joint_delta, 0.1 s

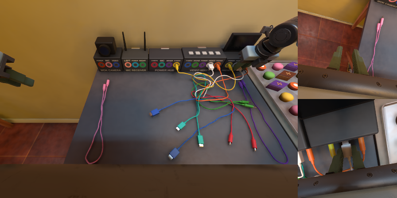R joints 132 56 -115 82 90 -60 27, 633 -420 55, 35 0 -94, 0 -100 0, 21. L joints 151 79 -102 132 -88 89 -127, 418 348 186, 35 0 -94, 1 -100 0, 25. Torso joints 387. Base. Head 0 55. Camera 192 0 429, 57 0 -82, 0 -100 0

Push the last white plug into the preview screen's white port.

R495488502480503507498479 L499498500497500499499500 B500500500 E500500
